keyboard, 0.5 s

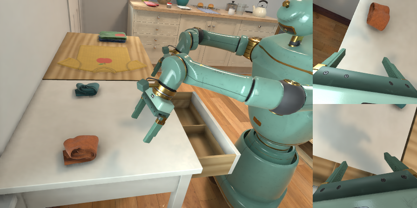R 77 413 839, -42 90 -13, -67 -20 72, 110. L 2 404 496, -40 90 -17, -38 1 93, 110. Base. Camera 1280, 7 54 84, 99 -12 0

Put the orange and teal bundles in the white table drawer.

R> a122 r9 w27 k11 e23 l4
